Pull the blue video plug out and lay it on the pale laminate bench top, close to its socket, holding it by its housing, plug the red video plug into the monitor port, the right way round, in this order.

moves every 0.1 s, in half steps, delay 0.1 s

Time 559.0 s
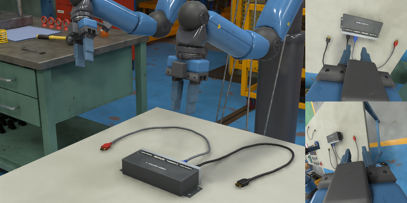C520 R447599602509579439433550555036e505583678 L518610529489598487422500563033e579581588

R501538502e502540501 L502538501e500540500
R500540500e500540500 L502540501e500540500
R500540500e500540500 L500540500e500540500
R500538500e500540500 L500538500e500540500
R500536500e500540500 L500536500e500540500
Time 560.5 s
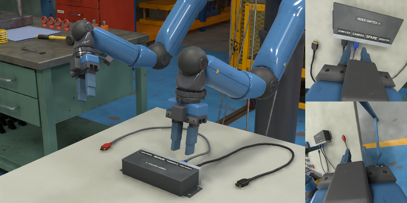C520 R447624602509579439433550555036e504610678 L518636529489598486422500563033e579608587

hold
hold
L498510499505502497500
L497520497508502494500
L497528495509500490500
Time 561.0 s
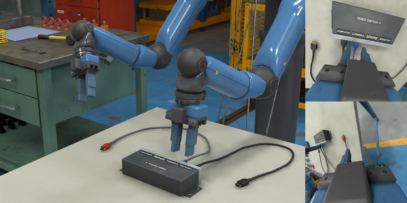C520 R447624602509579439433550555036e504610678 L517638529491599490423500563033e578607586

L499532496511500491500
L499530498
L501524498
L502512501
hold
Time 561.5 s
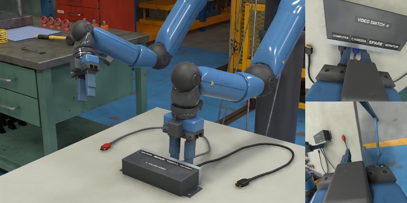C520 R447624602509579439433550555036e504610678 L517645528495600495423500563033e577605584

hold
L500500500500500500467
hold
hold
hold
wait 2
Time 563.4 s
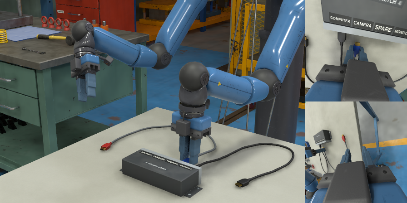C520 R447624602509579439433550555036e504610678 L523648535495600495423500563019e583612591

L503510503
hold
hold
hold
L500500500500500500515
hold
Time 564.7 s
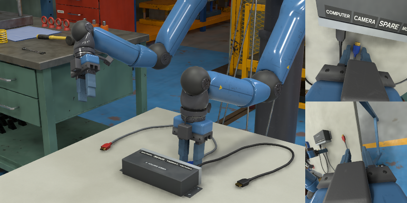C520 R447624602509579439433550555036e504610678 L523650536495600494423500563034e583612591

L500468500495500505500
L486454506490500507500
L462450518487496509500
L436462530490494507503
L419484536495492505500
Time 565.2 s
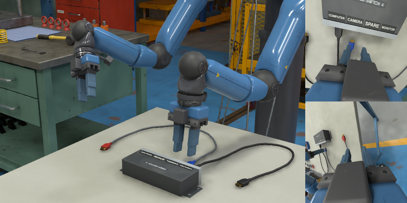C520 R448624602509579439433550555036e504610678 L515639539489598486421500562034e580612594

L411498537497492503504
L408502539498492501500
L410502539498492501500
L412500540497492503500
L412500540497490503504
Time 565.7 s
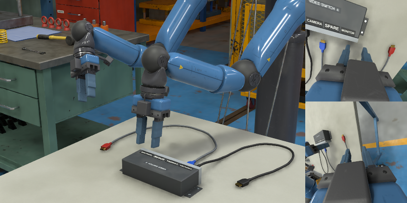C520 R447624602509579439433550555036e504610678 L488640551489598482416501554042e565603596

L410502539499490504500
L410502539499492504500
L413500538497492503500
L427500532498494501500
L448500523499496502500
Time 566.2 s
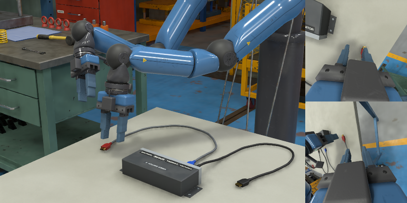C520 R447624602509579439433550555036e504610678 L465640561490597479412501547042e548586599

L469498514499496502503
L488498505
hold
hold
hold
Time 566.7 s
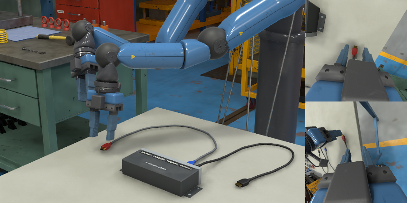C520 R447624602509579439433550555036e504610678 L462640562489597479411500546045e544581600

hold
hold
L501520498500502500500
L501540498
L501540498
L500530500
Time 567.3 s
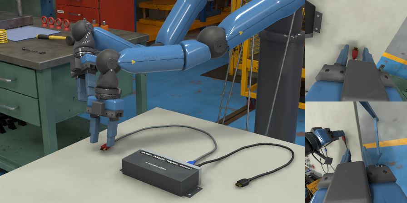C520 R447624602509579439433550555036e504610678 L462647562489597479412500547045e544579599

L500516500
hold
hold
L502500501499500502460
L502500501499500502460
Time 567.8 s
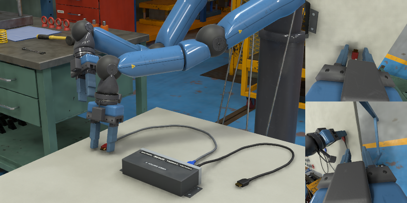C520 R447624602509579439433550555036e504610678 L462649562488597479412500547045e544580599

L500500500500500500460
hold
L500498500500500500467
L502500501
hold
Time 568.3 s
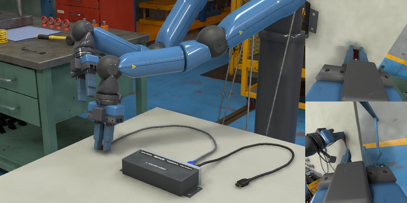C520 R447624602509579439433550555036e504610678 L462649562488597478412500547019e544580599

hold
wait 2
L500478500
L502454501501502502500
L506448500509502511500
L516456500515502521500
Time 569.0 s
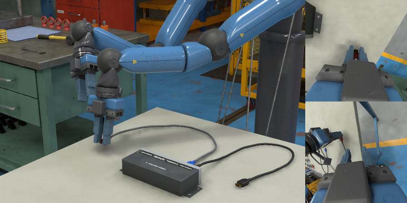C520 R447624602509579439433550555036e504610678 L463641562484597481412495548019e547585599

L521468500518502526500
R502498499498500499500 L523482500521504529500
R508498494495500495500 L521486500521504531500
R518498486493498490500 L521486500521504531500
R531496478488496482500 L521486500521504529500
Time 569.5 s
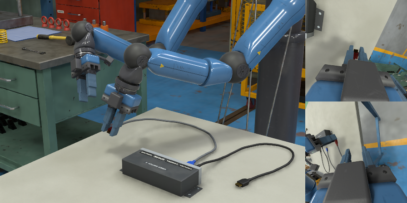C520 R449624601512576436434554552036e504610678 L468635562458591499420463546019e563601597

R542496470486496477500 L521486500521504529500
R544494469484496477500 L523484500521504531500
R545494467482496476500 L523484500521504531500
R546494467482496474500 L523484500521504531500
R546492469482496474500 L521482500521504531500
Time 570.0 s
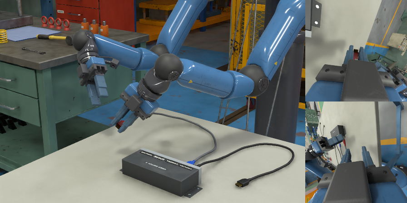C520 R463623591533559426449577539036e507611678 L475630562432571519439431538019e577610595

R544492469480496474500 L523482500521504529500
R544492469480496474500 L523482498521504529500
R544492469482496474500 L523482498521504531500
R544492469482494474500 L525482499521504531500
R544494469482494474500 L525480499521504531500
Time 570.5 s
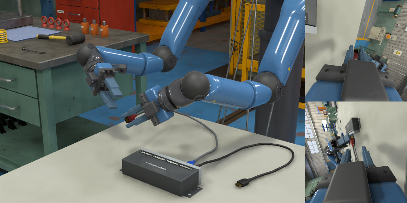C520 R475621582548535420470593522036e510613677 L482625561416543533463410524019e587616595

R542492470482496474500 L525480499521504529500
R542492470482496474500 L526482497519504528500
R542492470482496476500 L526480497519504530500
R539492471482496476500 L526480497521504531500
R536492475484496477500 L525482499520504526500
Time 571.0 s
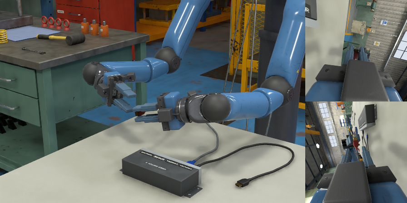C520 R487619574557508418493600505036e513613675 L489620560410511542491401506019e594619596

R529494479488498482500 L519486497515502521500
R518496486493498490500 L513490499510502515500
R510498494495498495500 L508494500
L502498501501500502500
hold
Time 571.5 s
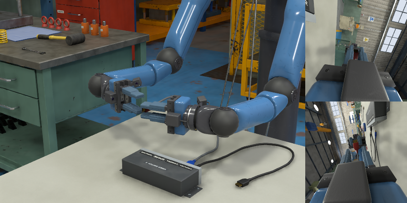C520 R490618571558499419500600499036e514613673 L492618560410500543500400500019e596619596

R499498502
hold
R502500499
R513500491
R523500484
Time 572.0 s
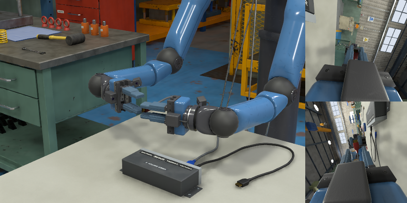C520 R491618570558499419500600499036e515614673 L491618560410500543500400500019e596619596

R527500478499500502500 L502498501
R527500478
R523500484
R518500486
R510498493
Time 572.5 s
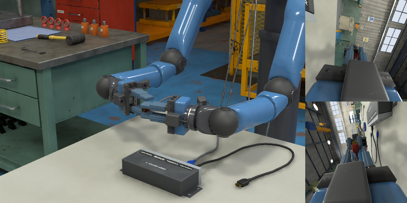C520 R498618565558500419500600499036e518614672 L492618560410500543500400500019e596619596

hold
hold
R500500500500500500464
hold
hold
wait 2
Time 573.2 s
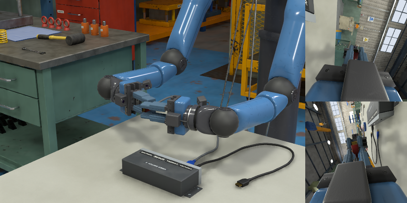C520 R498618565558500419500600499019e518614672 L492618560410500543500400500019e596619596

hold
hold
hold
L500500500500500500521
hold
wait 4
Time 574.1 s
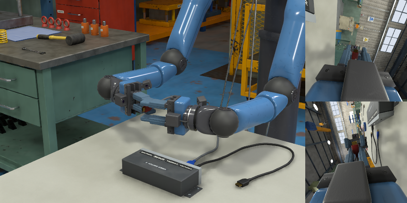C520 R498618565558500419500600499019e518614672 L492618560410500543500400500040e596619596

L512498495
L529498485
R502502499503500503500 L545500467
R505506495508500508500 L555500443
R507512491514500516500 L558498425
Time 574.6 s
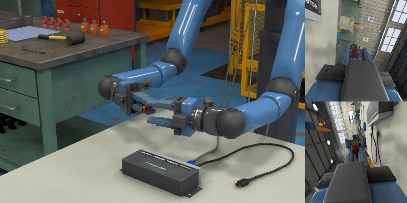C520 R499618565559502419498600501019e518614671 L499618555410500543500400500040e599619594

R510518486519500522500 L554500417
R511520484522500527500 L550500416
R510520486522500527500 L550498418
R510520488524500527500 L545498429
R510520488524500527500 L532498451
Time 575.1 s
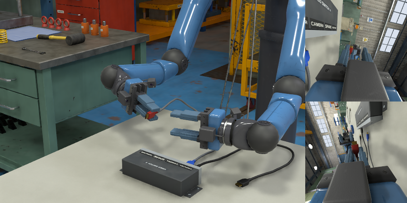C520 R501624561555530422476595519019e519613668 L514618532410500543500400500040e600612579

R510520486524500527500 L518498472
R508520488522500527500 L507500490
R507520490521500529500 L501500498
R507518490523500529500
R508516488524500527500
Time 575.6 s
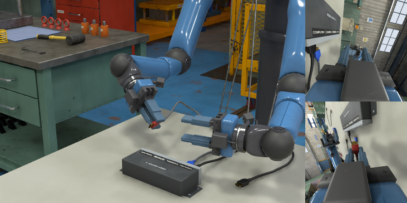C520 R504630557541562433450576540019e521611662 L518618527410500543500400500040e600610575

R508518488524500527500
R507518490524500527500
R507518490522502527500
R507518490522502527500
R505516489523500529500
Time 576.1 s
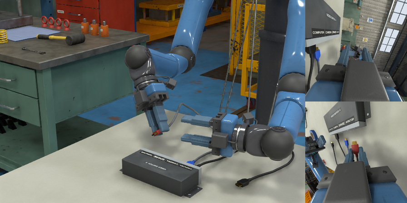C520 R505635554523582447435553554019e525607654 L518618527410500543500400500040e600610575

R505516491523500529500
R505514491522500527500
R507514490522500527500
R507514491524500527500
R503514488524500527500
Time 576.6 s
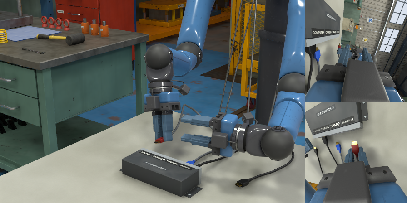C520 R507639551500594467424522562019e531600644 L518618527410500543500400500040e600610575

R500518485522500527500
R496522484515500521500
R490526483507500510500
R489520487
R493508494
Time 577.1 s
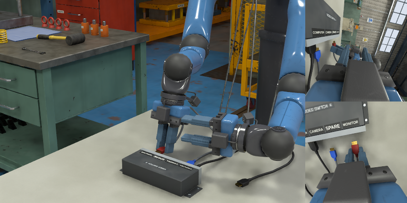C520 R505646547483597481423499563019e533592636 L518618527410500543500400500040e600610575

hold
hold
hold
R495498495
R491496489
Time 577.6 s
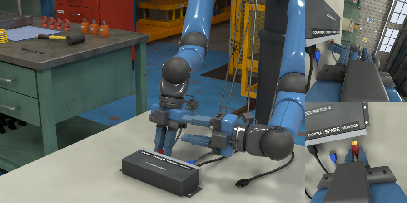C520 R505646546483597480423499563019e533591635 L518618527410500543500400500040e600610575

R491496489
R494498492
R495498495
R495498495
R494498492
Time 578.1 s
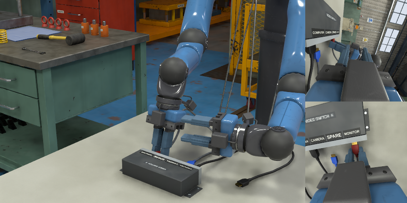C520 R503646544483597481423499563019e531587633 L518618527410500543500400500040e600610575

R494498492
hold
hold
hold
R495498495
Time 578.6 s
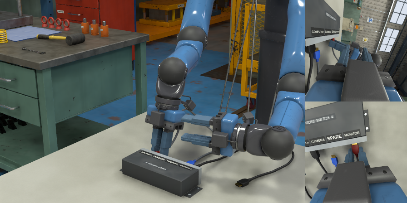C520 R503646544483597481423499563019e531586632 L518618527410500543500400500040e600610576

hold
R494498492
R493498490
R491498489
R489498487
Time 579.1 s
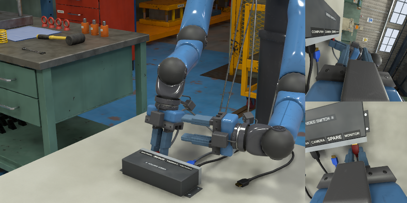C520 R502646543483597482423499563019e531584631 L518618527410500543500400500040e600610576

R488498484
R486498482
R488498484
hold
hold
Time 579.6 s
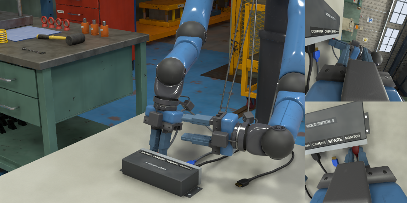C520 R502646542484597482423499563019e530581629 L518618527410500543500400500040e600610576

R492498492
R497498495
R500498500
R501498502
hold
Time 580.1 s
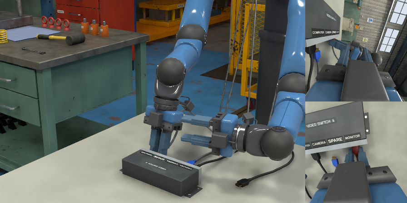C520 R502646542483597481423499563019e531585632 L517618526410500543500400500040e600610575

R502498501
hold
hold
R503498503500500500514
hold
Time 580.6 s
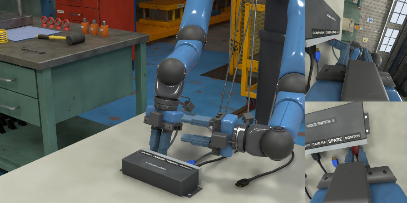C520 R502646542483597480423499563019e531585632 L517618526410500543500400500040e600610575

hold
hold
R500492500 L501496502
R498476499 L506490508
R502456501 L512480516
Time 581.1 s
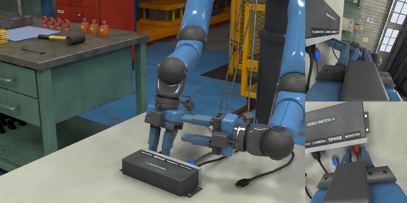C520 R502644543483597481423499563033e531585632 L518617527410500543500400500040e601611576

R509436511 L520466524
R518422524 L525456530
R530424535 L526456532
R532436540 L523462529
R526456532 L516472519
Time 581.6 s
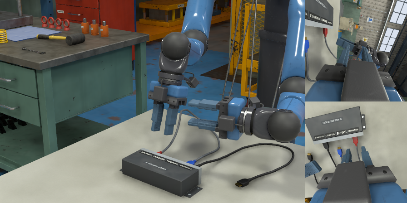C520 R508624550483596480423499563033e534592636 L524607535409500542500400500040e605616584

R517474521 L509482511
R508488508
hold
hold
L499498502
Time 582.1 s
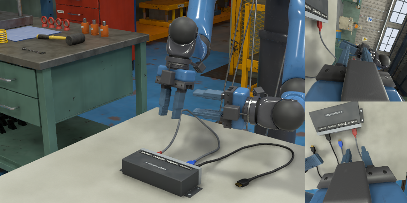C520 R510621552483597480423499563033e535593637 L525604536410500543500400500040e605617585

hold
hold
hold
hold
hold
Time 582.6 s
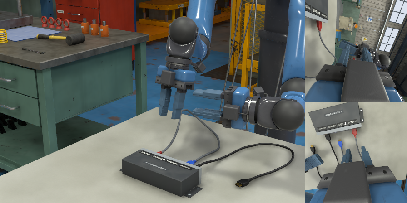C520 R510621552483597480423499563033e535593637 L525604536410500543500400500040e605617586

hold
hold
hold
hold
hold
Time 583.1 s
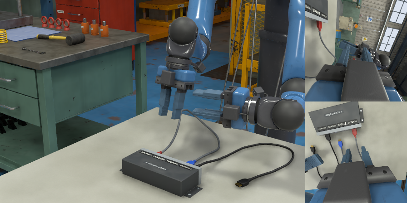C520 R510621552483597480423499563033e535593637 L525604536410500543500400500040e605617586

done
